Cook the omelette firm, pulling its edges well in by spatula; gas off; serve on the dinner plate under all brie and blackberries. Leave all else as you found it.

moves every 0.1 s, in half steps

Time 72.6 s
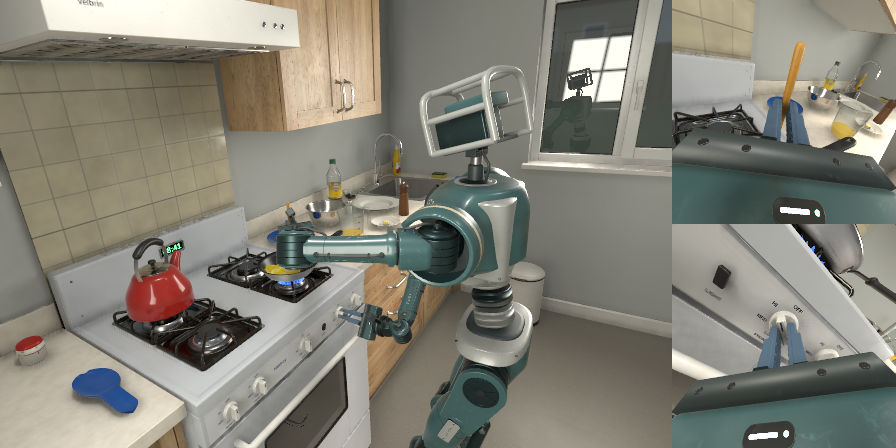C520 R496686541417500555532418548010e573648567 L453611575469500595595500531009e472586452

L499500496
hold
hold
L499480504
L498462508500498500500
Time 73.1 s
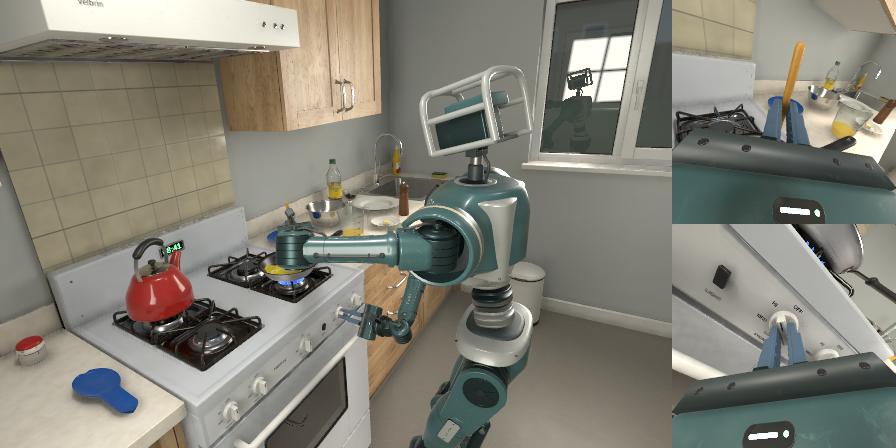C520 R496686541417500555532418548010e573648567 L452611574469500595595500531009e472585452

L487458515500490500500
L473466522500482500500e509456536
L456476529500474500500e514460554
L448484531500468500500
L445490532500466500500
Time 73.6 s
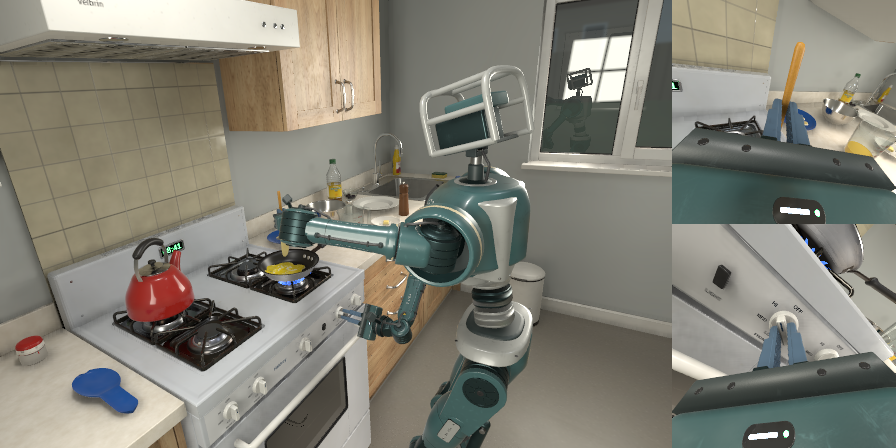C520 R496686541417500556532418548010e573648567 L443602580452500588588500548009e475575462

L448494529500468500500
L463510521500478500500
L483526510
L497530497
L507526490
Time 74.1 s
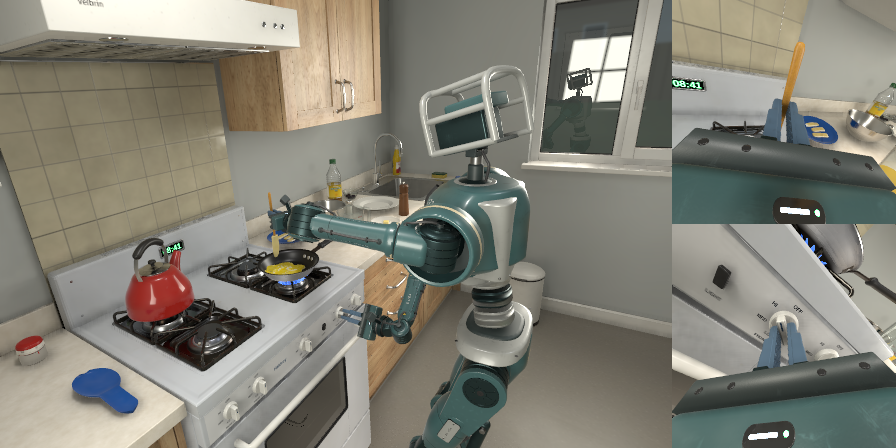C520 R496686541417500556532418548010e573648567 L435605584439499579579500561009e478578472

L511526489
L510524486
L510518486
L510514486
L512510487
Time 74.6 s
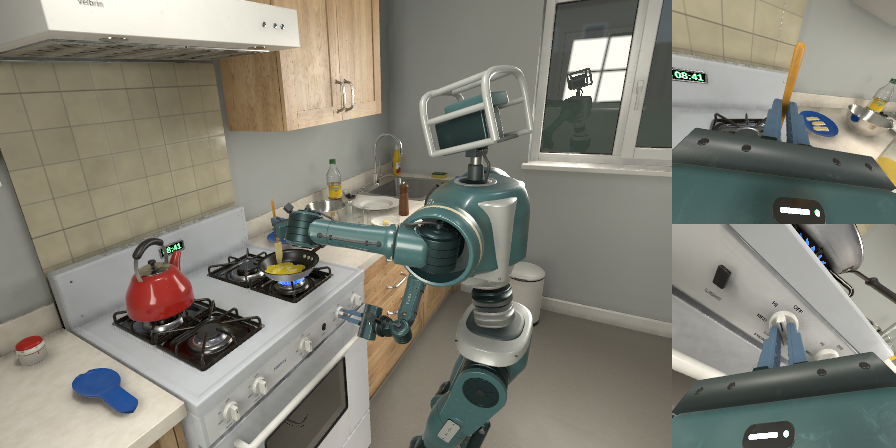C520 R496686541417500556532418548010e573648567 L438611581439499579579500561009e476580470

L513506483e497490489
L514502481e497486489
L516500482e496494486
L516498482
L514498481
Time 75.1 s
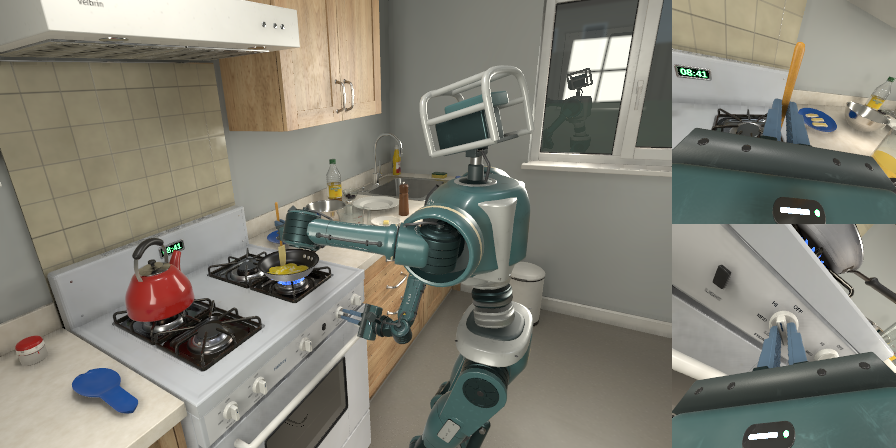C520 R496686541417500556532418548010e573648567 L442612576439499579579500561009e475579466

L514498481
L513498483
L506482493
L496464501500498500500
L481460495498490499500
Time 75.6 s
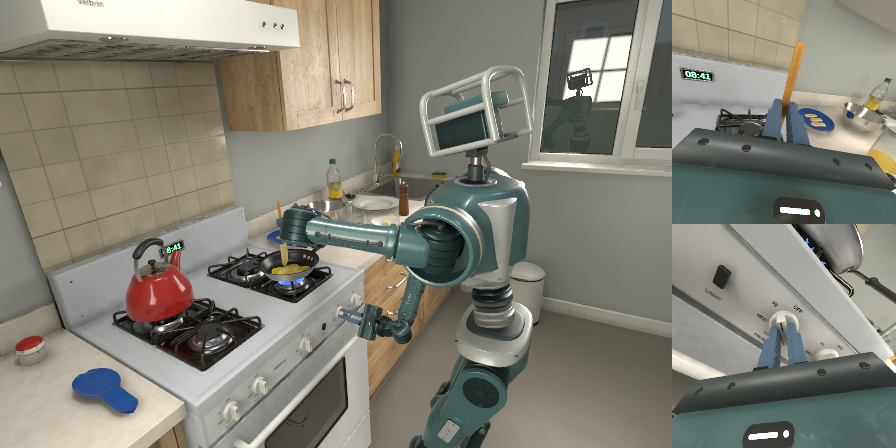C520 R496686541417500556532418548010e573648567 L444607573438499579579500562009e475576462

L467466485501480498500
L453474476500472500500
L446484470500468500500e506486510
L443490467500468500500e506490516
L445494468500468500500
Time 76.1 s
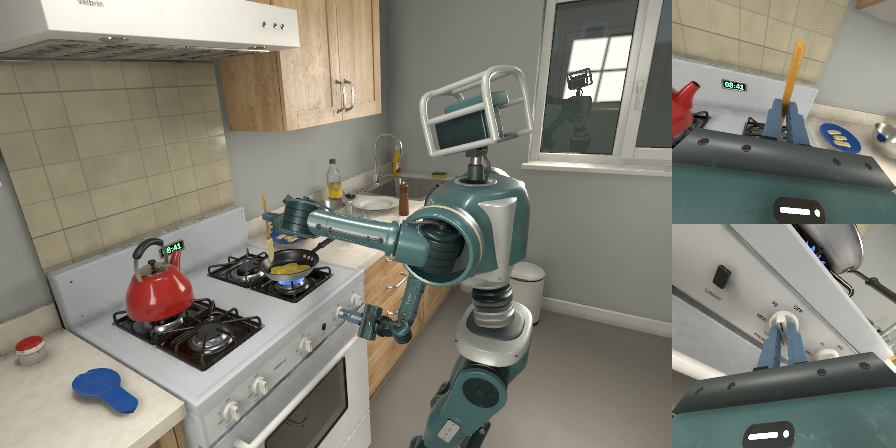C520 R496686541417500556532418548010e573648567 L431601566421500561561500579009e476571464

L462510479500478500500
L482526491
L499530498500498500500
L512526501
L520526503
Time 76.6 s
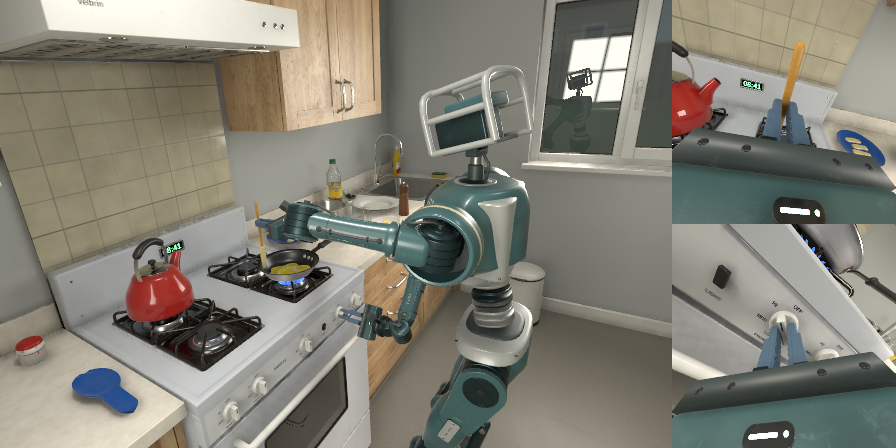C520 R496686541417500556532418548010e573648567 L427606563415500553553500585009e476575467

L518524503
L516520502
L518514503
L520508503
L522504504
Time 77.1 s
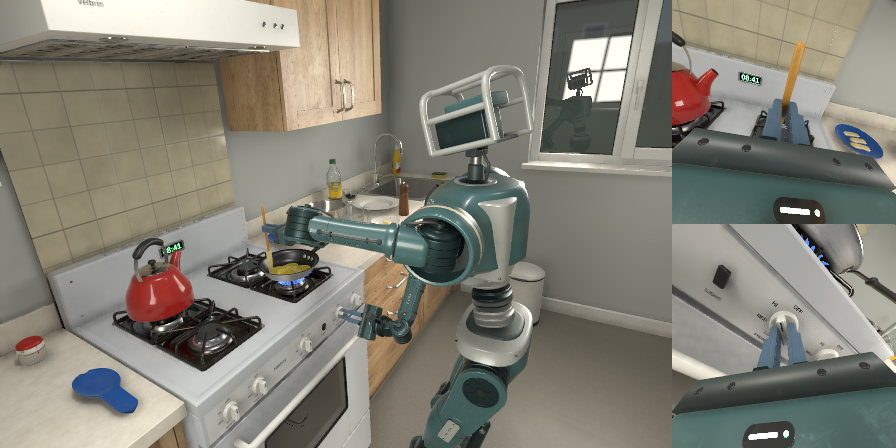C520 R496686541417500556532418548010e573648567 L432611564415500553553500585009e476578469

L522502502
L524502503
L524500503
L524500505
L524500505
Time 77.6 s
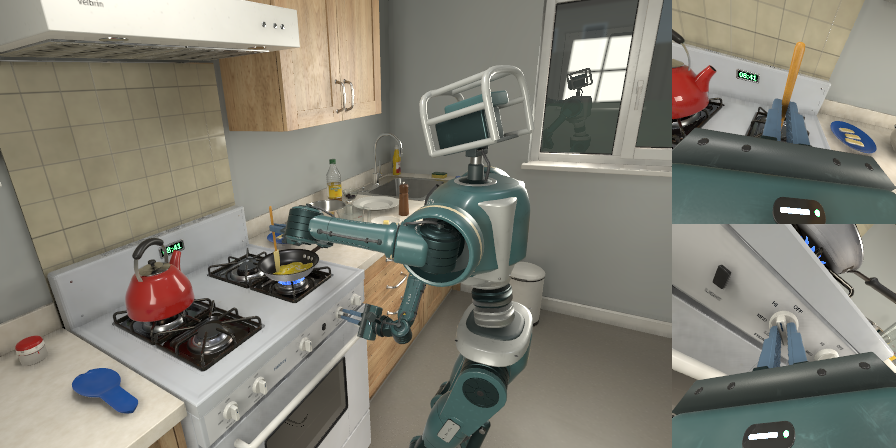C520 R496686541417500556532418548010e573648567 L439611565415500553553500585009e477578470

L524500505
L516500502
hold
hold
L496480499e501482496
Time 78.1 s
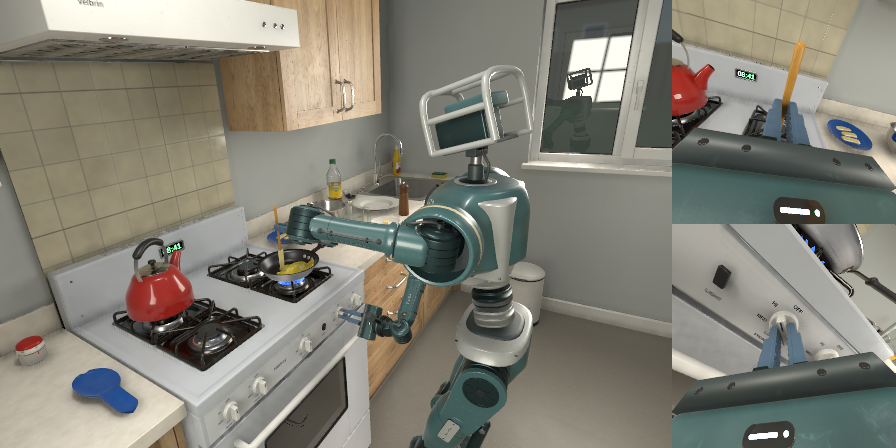C520 R496686541417500556532418548010e573648567 L442611566415500553553500585009e477578471

L493460496501502498500e499470487
L493458488501512498500e490468460
L494468478500524500500e484474437
L496480470501532502500e483480420
L499488466501536502500
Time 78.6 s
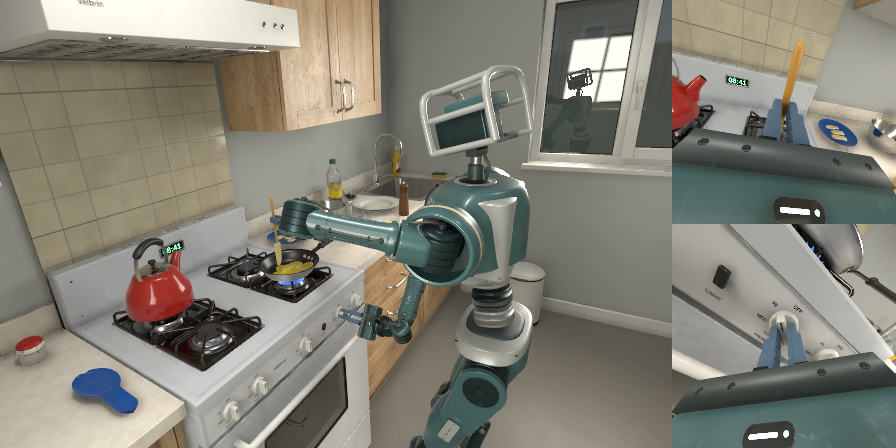C520 R496686541417500556532418548010e573648567 L441603561424500565565500576009e475571459

L500492465499538502500
L499492466500538500500
L501494467500536500500
L501494465500536500500
L501492465500538500500
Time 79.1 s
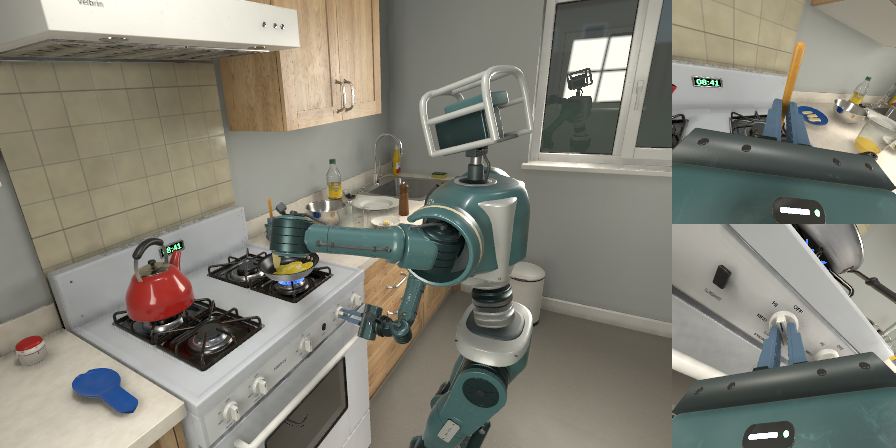C520 R496686541417500555532418548010e573648567 L441601552451500587587499548009e473573435

L499498466499536502500
L497514472498524501500
L497530482498512501500
L502530501
L505528512502500501500
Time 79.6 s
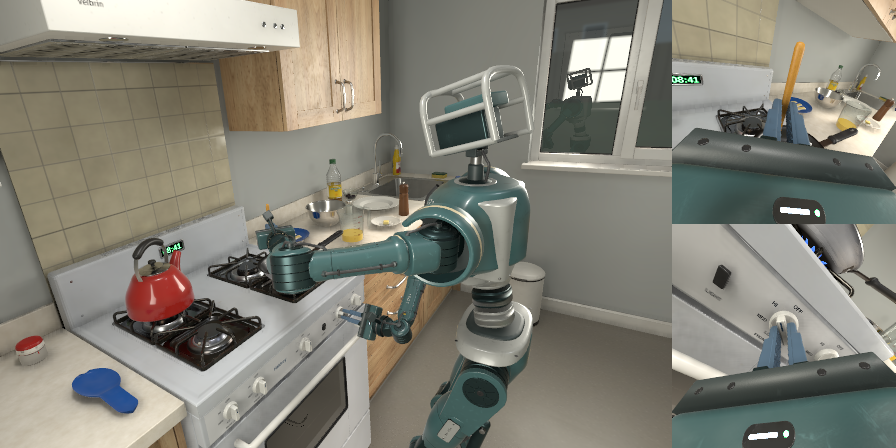C520 R496686541417500555532418548010e573648567 L441605546469500595595500531009e474585424

L506530516500500500500e495506519
L506524516
L508518517
L508514515
L510508517
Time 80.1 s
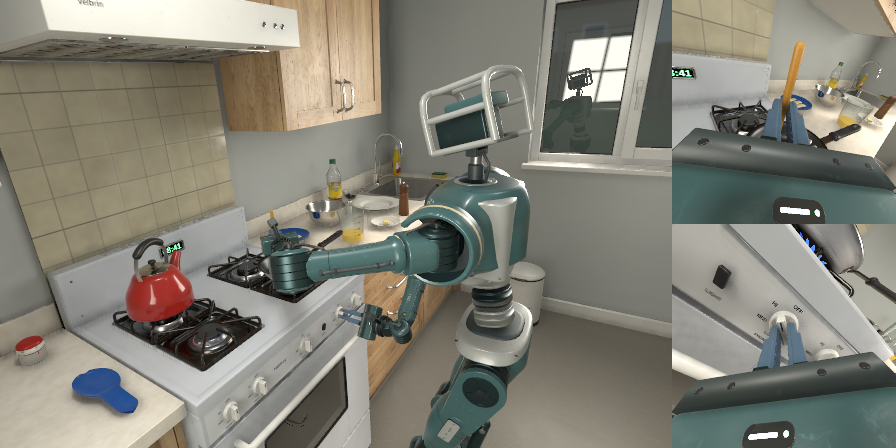C520 R496686541417500555532418548010e573648567 L443611551469500595595500531009e473587429

L507504519
L505502518
L504500514
L506500510
L506500510
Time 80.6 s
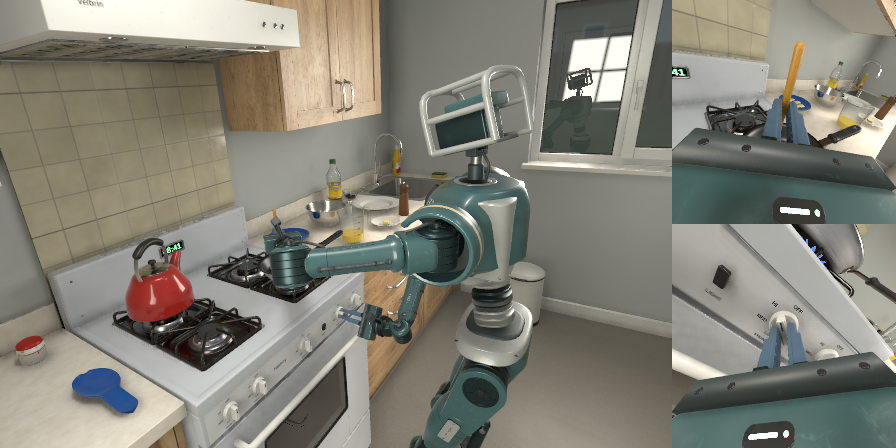C520 R496686541417500555532418548010e573648567 L444611554469500595595500531009e472587433

L506500510
L504500509
hold
hold
hold
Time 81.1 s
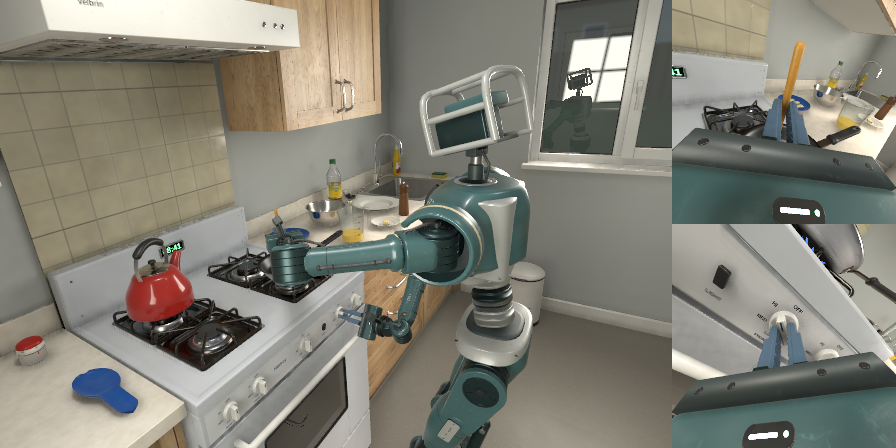C520 R496686541417500555532418548010e573648567 L445612556469500595595500531009e472586435

L500484500
L500466500
L502448501
L502440501498502501500
L499442502490510506500
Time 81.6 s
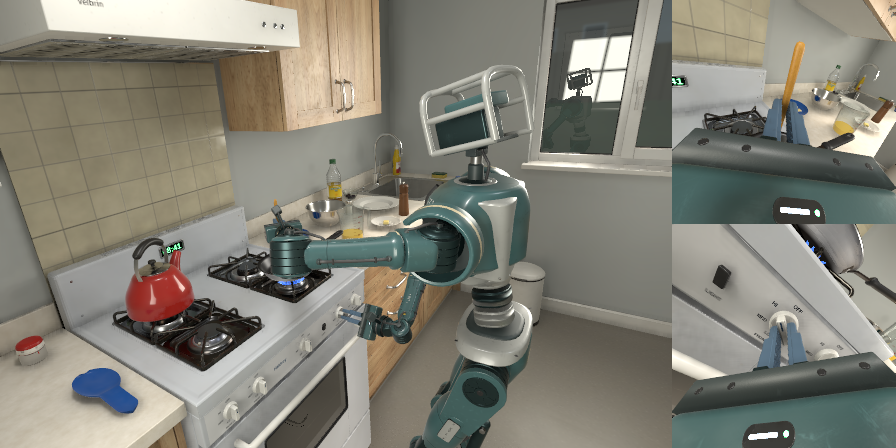C520 R496686541417500555532418548010e573648567 L445602557470500595595500530009e472580434

L501456502482518512500
L502474501479522515500
L502492499479524515500
L498502493479522517500
L495506488480522519500
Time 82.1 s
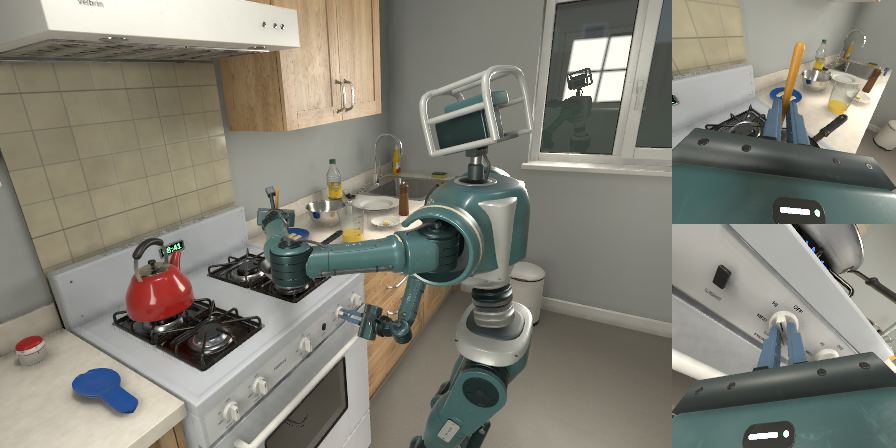C520 R496686541417500555532418548010e573648567 L446595556488516598598517509009e472586431

L499504489482524520500
L500506492484526518500
L501506490484526520500
L501508488485526523500
L502510486485526523500
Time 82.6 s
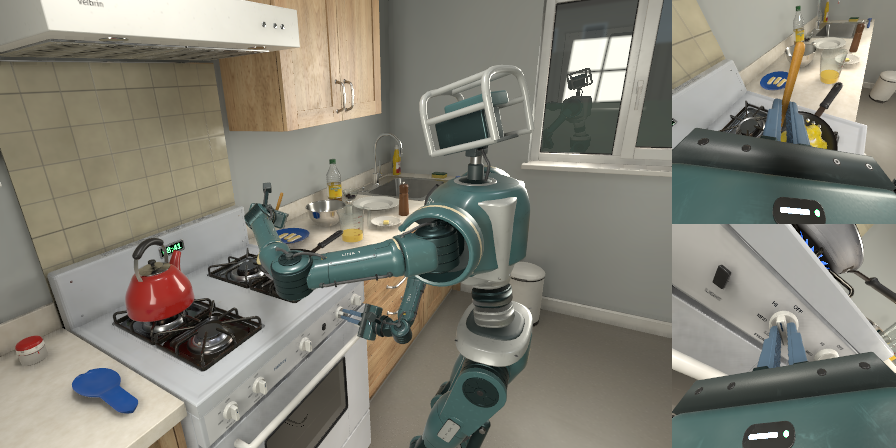C520 R496686541417500555532418548010e573648567 L446597553506530595592536482009e472592434

L500512484488526521500
L499514483487524523500
L499516483487524523500
L499516483489526524500
L497518481489526524500
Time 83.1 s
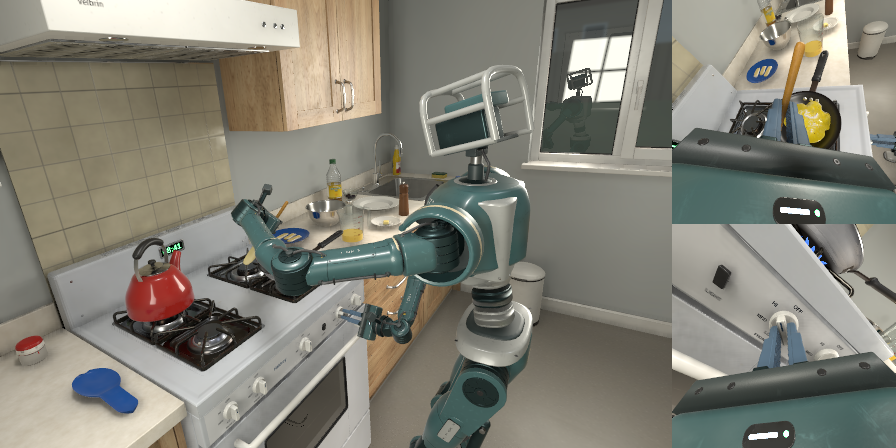C520 R496686541417500555532418548010e573648567 L445601549520544587575551457009e472592438

L497520481491524524500
L495522480491524524500
L496524478491524526500
L495522480491524524500
L497514487494514513500
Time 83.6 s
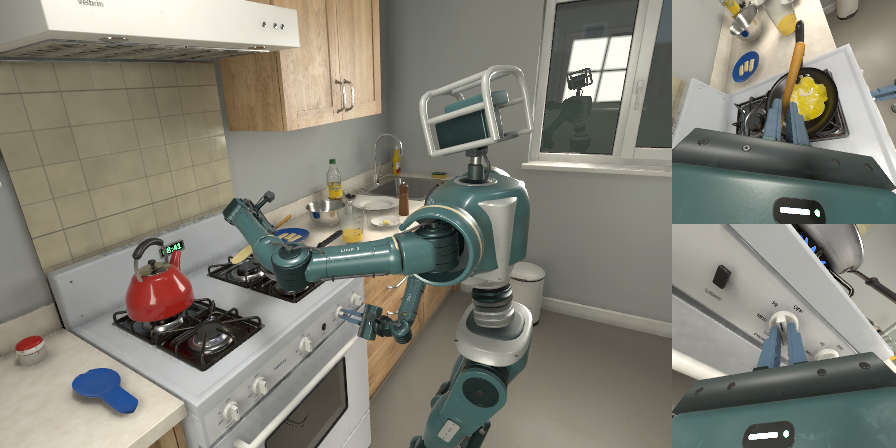C520 R496686541417500555532418548010e573648567 L444607543528557578549561438009e472590441

hold
L500500500499500502500
hold
L501502498499502502500
L497512489495510509500
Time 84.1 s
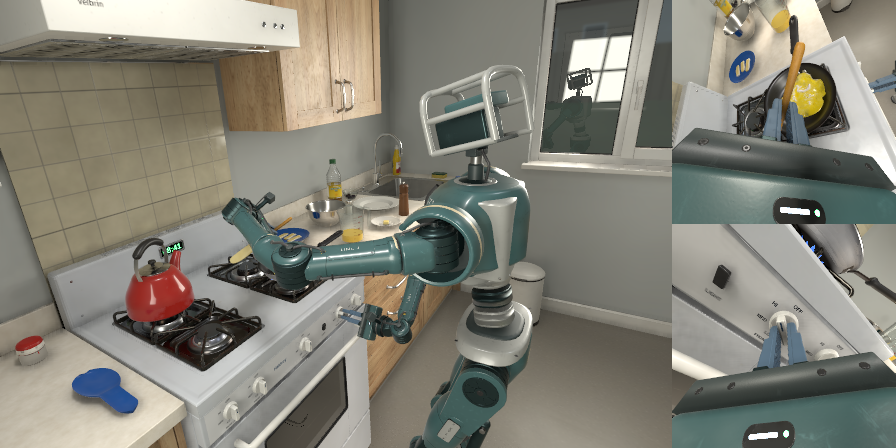C520 R496686541417500555532418548010e573648567 L444607542528558576546562436009e472590441

L495522482492520521500
L496526478491524524500
L494530478491524524500
L492532477489526524500
L492532475489526526500
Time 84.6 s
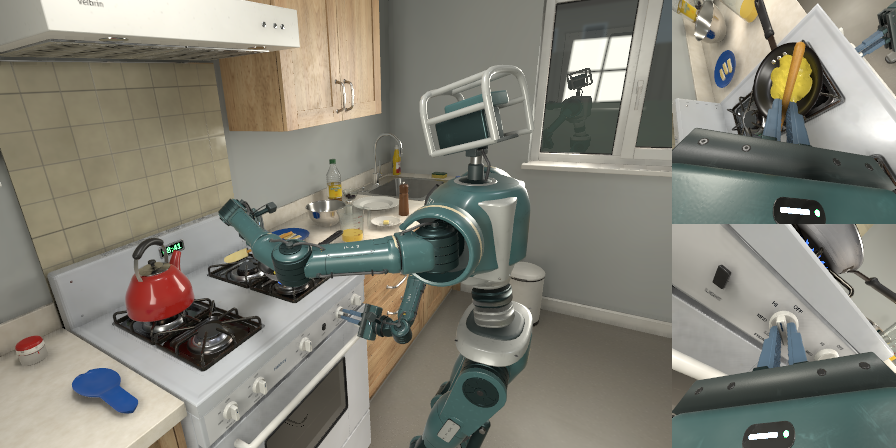C520 R496686541417500555532418548010e573648567 L442615536530570564517562424009e471589443

L494532476489524526500
L492534475489524526500
L492534477487524523500
L492536477487524523500
L492538475485524523500
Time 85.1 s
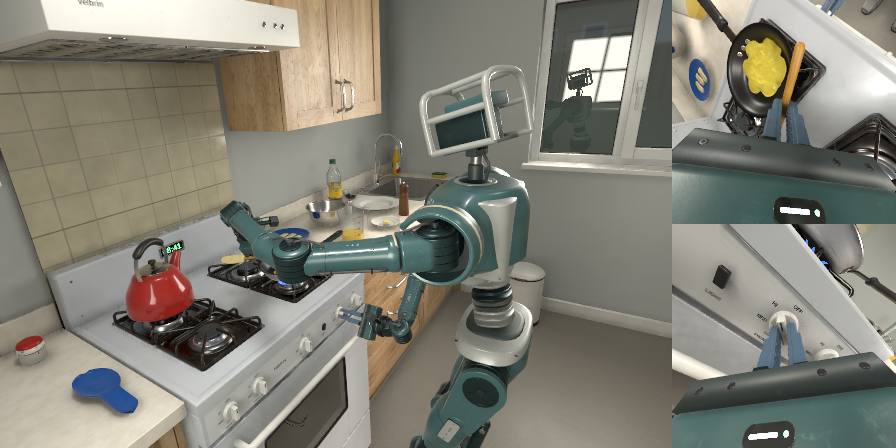C520 R496686541417500555532418548010e573648567 L440623531526582551488555417009e471589444

L492538475485524523500
L492538477483522524500
L491540479481522524500
L491542479480522521500
L491544479478522519500
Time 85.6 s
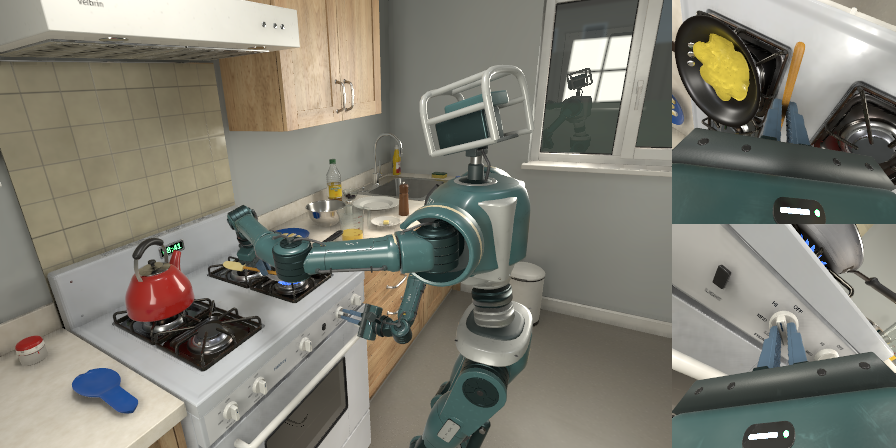C520 R496686541417500555532418548010e573648567 L438635523515594530457533416009e471588445

L491546479478520519500
L491546481476518518500
L493550481472518517500
L494554484473516515500
L495564488480510511500
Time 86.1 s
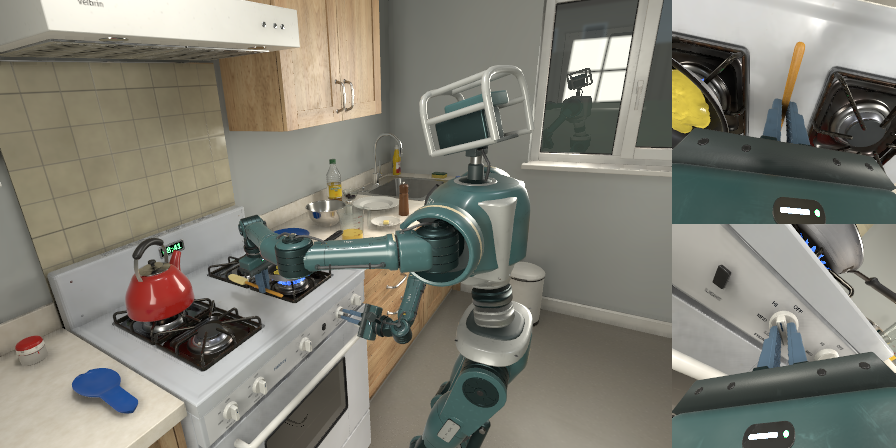C520 R496686541417500555532418548010e573648567 L435648518502600505439505421009e472590451

L498570493488506505500
L499564498
L500552500499500502500
L500536500
L500518500
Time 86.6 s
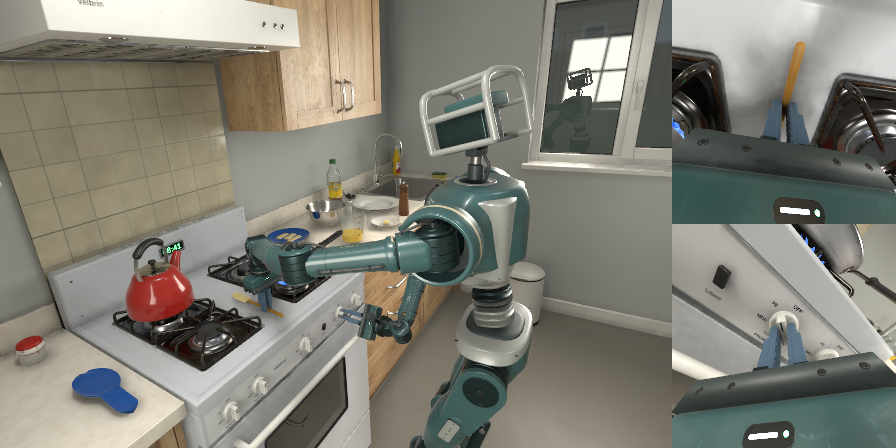C520 R496686541417500555532418548010e573648567 L435664517500600500437499422009e473596454

L500508500
hold
hold
L500502500500500500523
hold
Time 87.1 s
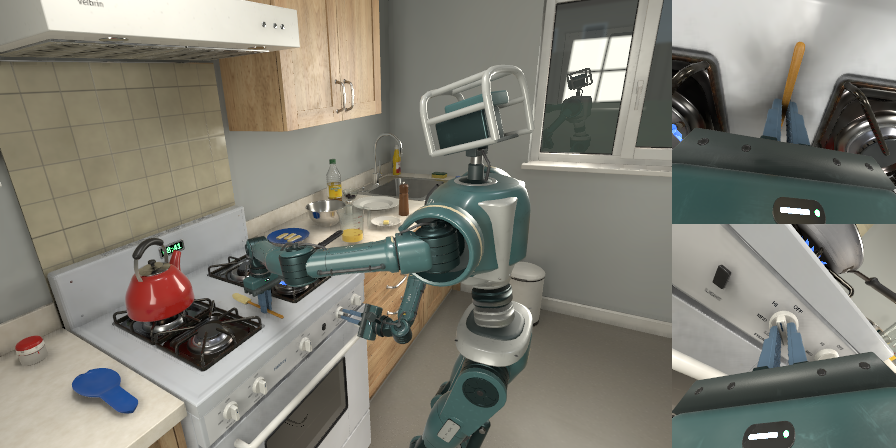C520 R496686541417500555532418548010e573648567 L435664517499600500437499422009e473597454

hold
hold
hold
hold
hold
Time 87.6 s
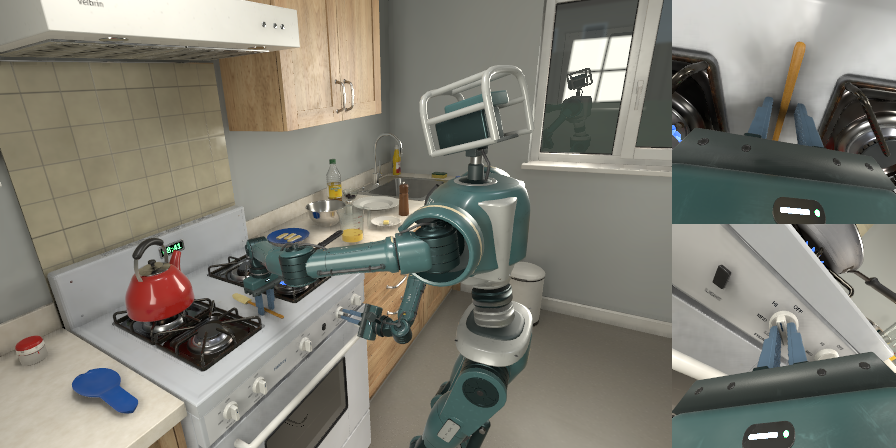C520 R496686541417500555532418548010e573648567 L435665517499600500437499422032e473597454

hold
L500482500
L500460500
L500438500
L500426500500498500500
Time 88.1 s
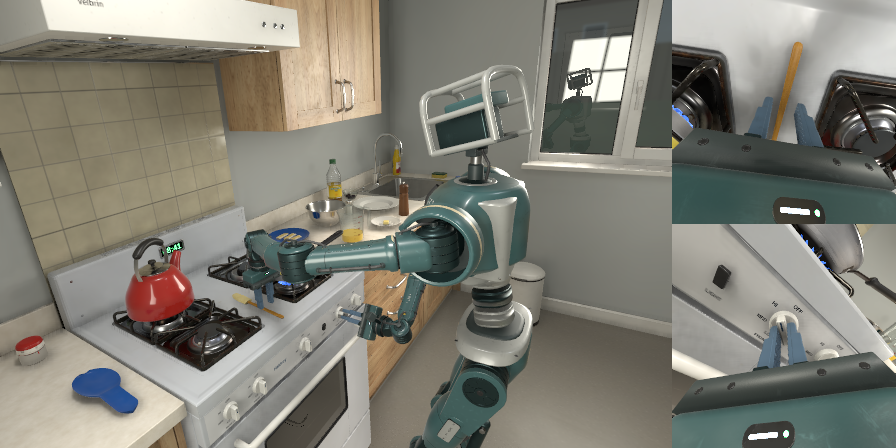C520 R496686541417500555532418548010e573648567 L435657517499600500437500422032e472593453

L498422499501488504500
L499428498502478509500
L497450495503472511500
L496472493503468513500
L496482491504466514500
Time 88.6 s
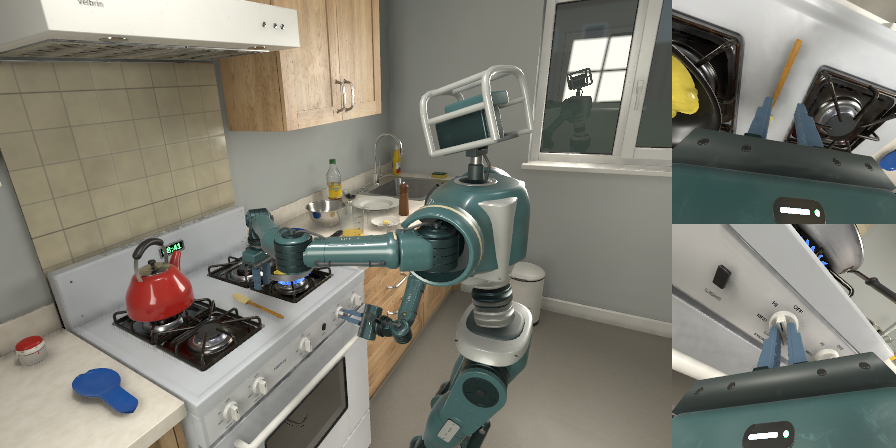C520 R496686541417500555532418548010e573648567 L434641516491600501454496411032e472586448

L497482487504464514500
L499484483505464512500
L498484479507464512500
L499484475507464510500
L499484473507466510500
